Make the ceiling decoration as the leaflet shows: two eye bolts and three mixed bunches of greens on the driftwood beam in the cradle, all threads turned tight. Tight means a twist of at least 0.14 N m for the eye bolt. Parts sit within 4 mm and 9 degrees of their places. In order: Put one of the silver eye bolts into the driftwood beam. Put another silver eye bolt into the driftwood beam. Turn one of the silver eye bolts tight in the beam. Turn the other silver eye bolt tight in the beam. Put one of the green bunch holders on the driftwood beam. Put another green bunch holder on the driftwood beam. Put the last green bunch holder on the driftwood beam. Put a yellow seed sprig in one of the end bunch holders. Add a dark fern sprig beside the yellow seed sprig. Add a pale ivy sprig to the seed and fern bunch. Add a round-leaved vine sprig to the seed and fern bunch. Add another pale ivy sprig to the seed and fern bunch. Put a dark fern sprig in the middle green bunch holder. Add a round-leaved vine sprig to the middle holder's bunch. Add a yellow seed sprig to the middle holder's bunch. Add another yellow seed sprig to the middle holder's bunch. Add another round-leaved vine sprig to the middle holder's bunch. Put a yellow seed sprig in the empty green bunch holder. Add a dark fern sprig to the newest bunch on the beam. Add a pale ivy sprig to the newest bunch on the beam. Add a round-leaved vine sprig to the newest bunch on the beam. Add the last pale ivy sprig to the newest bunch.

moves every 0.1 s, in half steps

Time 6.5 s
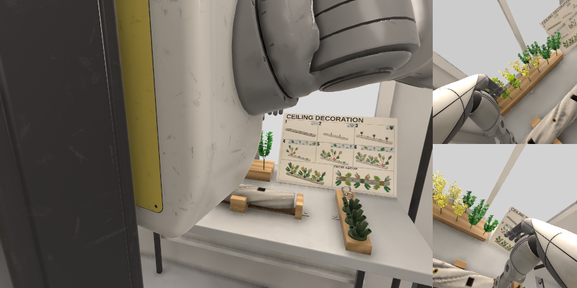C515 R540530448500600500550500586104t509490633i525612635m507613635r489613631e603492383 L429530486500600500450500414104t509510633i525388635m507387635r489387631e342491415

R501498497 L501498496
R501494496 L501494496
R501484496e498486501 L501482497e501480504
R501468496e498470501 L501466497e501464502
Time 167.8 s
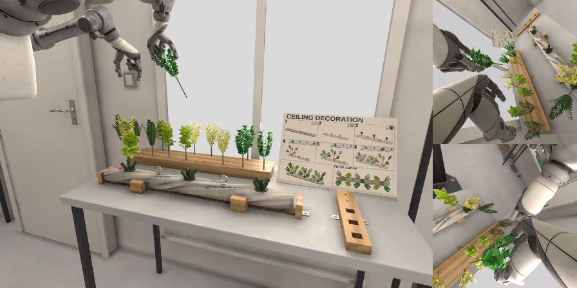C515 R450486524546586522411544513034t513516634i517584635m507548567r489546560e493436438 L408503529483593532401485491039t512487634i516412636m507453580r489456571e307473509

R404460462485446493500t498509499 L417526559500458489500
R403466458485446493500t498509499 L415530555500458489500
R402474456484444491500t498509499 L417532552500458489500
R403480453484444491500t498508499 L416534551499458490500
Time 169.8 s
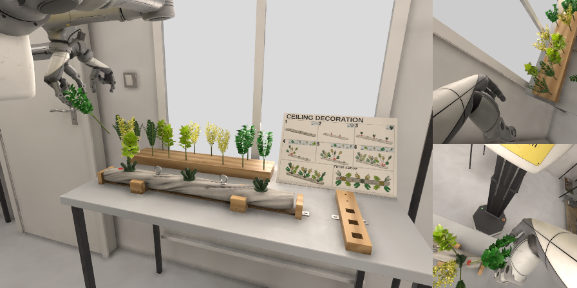C515 R380522474529588538456547424034t513516634i517584635m507548567r489546560e457449461 L370518552483597519425500433039t512487634i516412636m507453580r489456571e278483497

R518594479t498509499e511558500
R524586490t498509499
R524566496t498509499
R519542500t498509499
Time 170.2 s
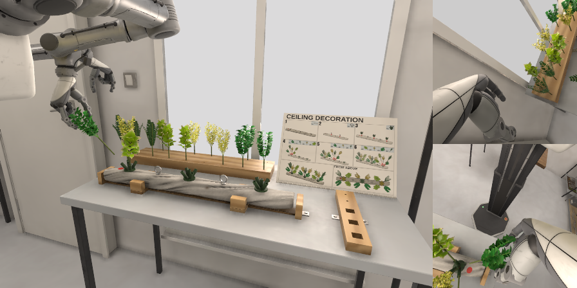C515 R384540471529588538455547424034t513516634i517584635m507548567r489546560e460460461 L370518552483597519425500433039t512487634i516412636m507453580r489456571e278483497

R513520500t498509499
Rt498509499
Rt498509499
R501498497t498509499
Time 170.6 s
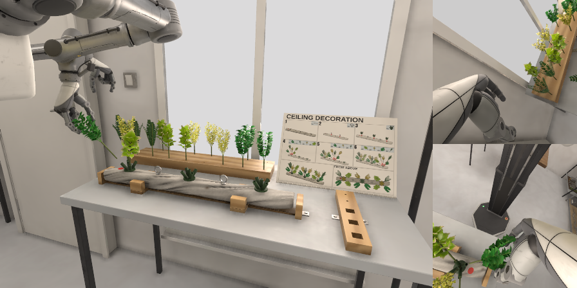C515 R385543472528588538455547424034t513516634i517584635m507548567r489546560e461462460 L370518552483597519425500433039t512487634i516412636m507453580r489456571e278483497

Rt498509499
Rt498509499
Rt498509499 L503498497
R505498496t498509499 L505498496
Rt498509499 L504498494
Rt498509499
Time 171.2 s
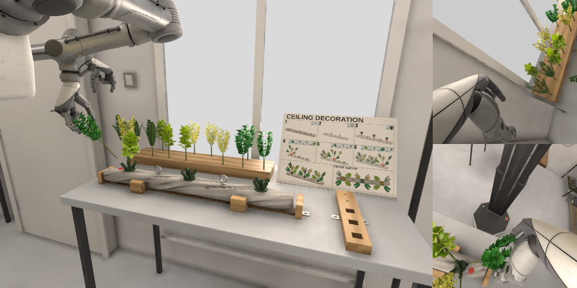C515 R386543472528588538455547424034t513516634i517584635m507548567r489546560e462462460 L371518552483597519425500433039t512487634i516412636m507453580r489456571e278484497

Rt498509499
Rt498509499
R501500497t498509499
R504506501t498509499
R508514504t498509499
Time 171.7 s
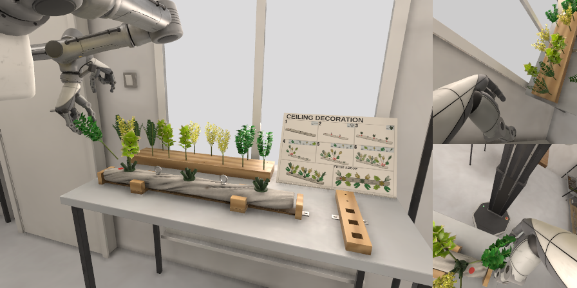C515 R386544472528588538455547424034t513516634i517584635m507548567r489546560e462462460 L371518551483597519425500433039t512487634i516412636m507453580r489456571e278484497

R510518503t498509499
R511516502t498509499
R511516502t498509499
R511516502t498509499
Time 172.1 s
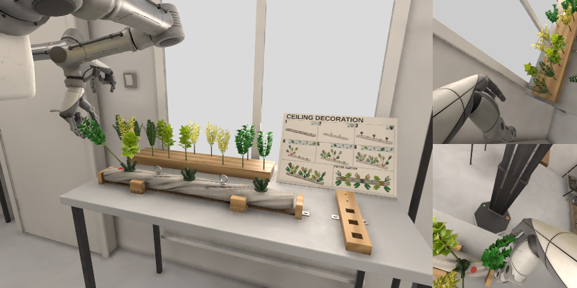C515 R388547473528588538455547424034t513516634i517584635m507548567r489546560e463465459 L371518552483597519425500433039t512487634i516412636m507453580r489456571e278484497

R513518502t498509499
R513518502t498509499
R513520502t498509499
R513520502t498509499
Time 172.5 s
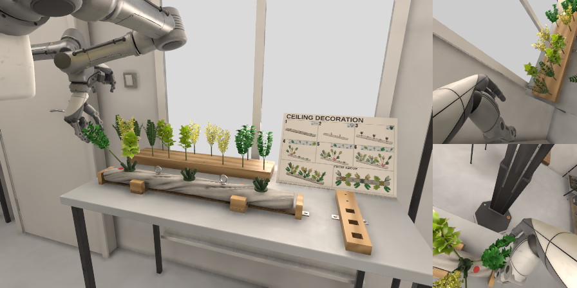C515 R391552474528588538455547424034t513516634i517584635m507548567r489546560e465467459 L371518551483597519425500433039t512487634i516412636m507453580r489456571e278484497

R509512501t498509499
R504504499t498509499
Rt498509499
Rt498509499
Rt498509499
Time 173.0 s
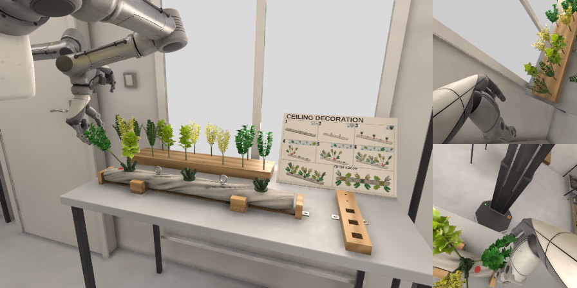C515 R392554475528588538455547424034t513516634i517584635m507548567r489546560e465469458 L371518551483597519425500433039t512487634i516412636m507453580r489456571e278484497

Rt498507499i500493499 L503496497t500501500i500501500
Rt499503500i500497500 L510500499t500497500i500503500
R499500496t500499500i500501500 L522504503
R496502495 L546514509
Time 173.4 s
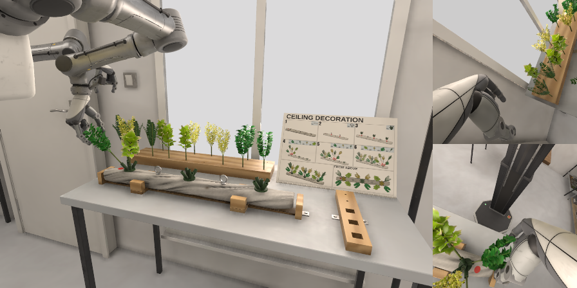C515 R391554475528588538455547424036t513515634i517585635m507548567r489546560e465469458 L373519552483597519425500433036t513486634i516414636m507453580r489456571e280484498

R496504495t500499500i500501500 L570522513i500503500
R496504495i500501500 L587530518t500502500i500500499
R496504495t500498500i500502500 L594532520502500499500t500499500i500499500
R494504494t499494500i500507500m500499503r500499502 L596534519
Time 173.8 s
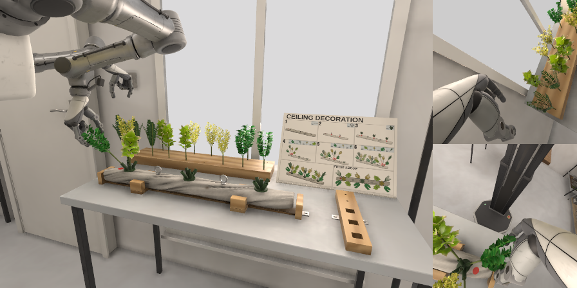C515 R390555474528588538456547424039t512513634i517587635m507548567r489546560e464470459 L392526557482597519425499433035t513485634i516414635m507453580r489456571e296490503

R493502492t499491500i500510500m500499506r500499506 L598534519504498501500
R490494491t499493500m500500507r500498508 L598534519505496502500
R486480490m500500507r500498507 L598536519506496504500e608512507
R481460488501500502500m500500506r500499505 L596540519507496502500e606510501
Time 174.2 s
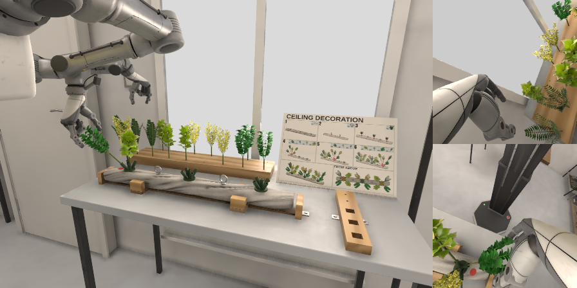C515 R387553473528588538455547424051t511505634i517597635m507547576r489544569e462469459 L412534562479596520427499431035t513484634i516414636m507453580r489456571e318494505

R478440485501502502500m500499505 L594540520507496502500
R500430494500510506500r500500502 L587544518
R532428508501516510500 L582548516
R564434520501524515500 L563556512
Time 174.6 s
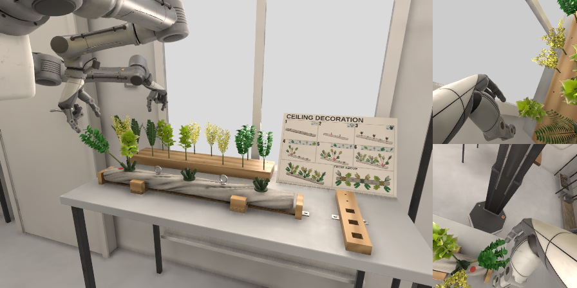C515 R390538473527589537447545428051t511505634i517597635m507547580r489544571e467462458 L429544567478595521428499430035t513484634i516414636m507453580r489456571e339496503

R584442528502528516500 L542562506
R592450533502530516500 L520564502
R595454535502532516500e598478434 L506560498
R594458537502532516500 L497546497e512520487
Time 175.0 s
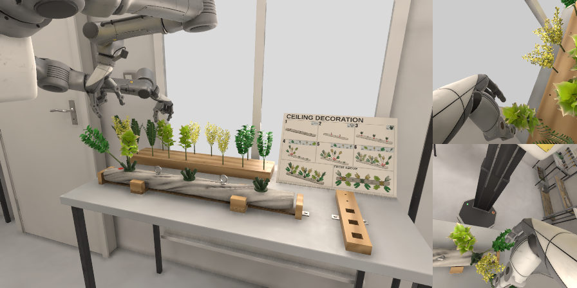C515 R409528480522592532427538443051t511505634i517597635m507547580r489544571e488456446 L434557567478595522428499430035t513484634i516414636m507453580r489456571e347502499

R596462538502530516500 L495530498
R597466540502530516500 L497512497
R598476538502530516500
R599476540502530516500 L499498498
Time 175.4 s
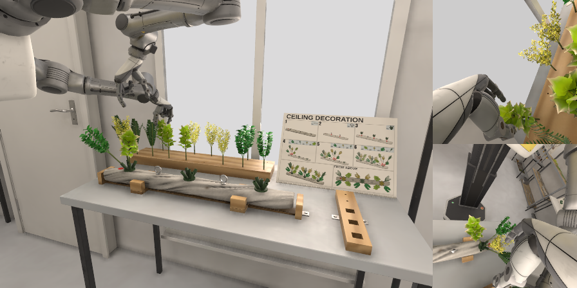C515 R430522489517594528412528461051t511505634i517597635m507547580r489544571e504455431 L433560567478595522428500430035t513484634i516414636m507453580r489456571e347503498

R597480540502530516500
R597484542502530516500
R597488542503530516500
R599490542503532516500
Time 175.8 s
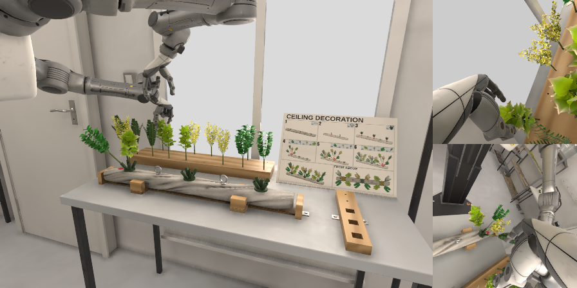C515 R451519498511596526403516482051t511505634i517597635m507547580r489544571e512457420 L434560567478595522428500430035t513484634i516414636m507453580r489456571e347503498

R599494542502532516500e517508471
R600500543502530516500
R599504546503530514500
R599510546502526512500
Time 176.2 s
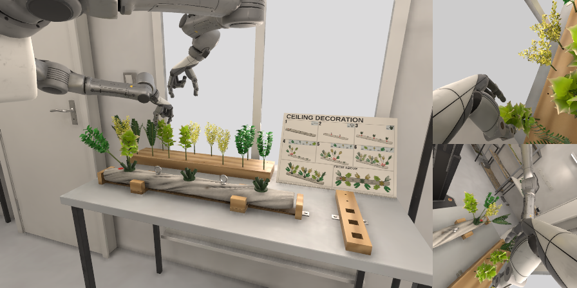C515 R472520508505597525400504504051t511505634i517597635m507547580r489544571e516459414 L434560567478595522428500430035t513484634i516414636m507453580r489456571e347504498

R596516545501520510500
R589520541502512506500
R579522538503506501500e478522540
R557518529
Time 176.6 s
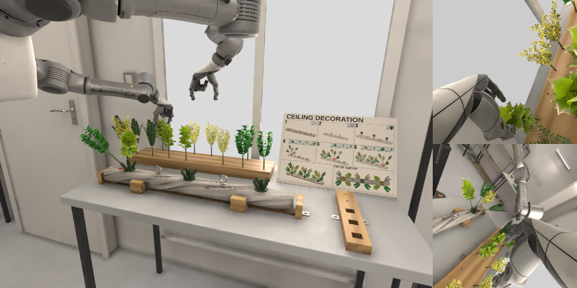C515 R491524517502597526401499512051t511505634i517597635m507547580r489544571e514465417 L434560567478595522428500430035t513484634i516414636m507453580r489456571e347503498

R534512518
R513508506
hold
hold
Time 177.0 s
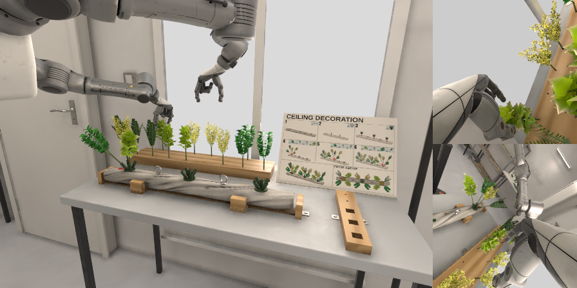C515 R494526518503597526401500512051t511505634i517597635m507547580r489544571e512466419 L434560567478595522428500430035t513484634i516414636m507453580r489456571e347503498

hold
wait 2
R496496499 L496498499
R492496501 L491498499
R491496499
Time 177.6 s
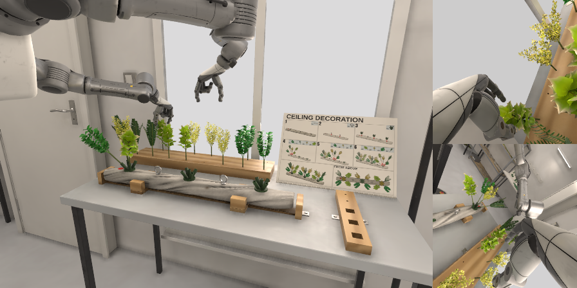C515 R494526519503597526401500512051t511505634i517597635m507547580r489544571e512466419 L433560568478595522428500430035t513484634i516414636m507453580r489456571e347503498

hold
hold
L497498499
Li500502500
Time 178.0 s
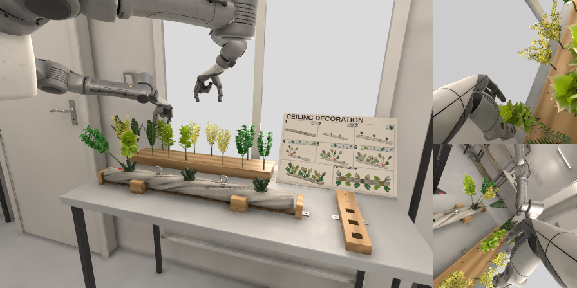C515 R494526519503597526401500512051t511505634i517597635m507547580r489544571e512466419 L433560568478595522428500430035t513484634i516414636m507453580r489456571e346503498

Lt501496500i500505500
Li500505500
Li500505500
Lt501497500i500506500
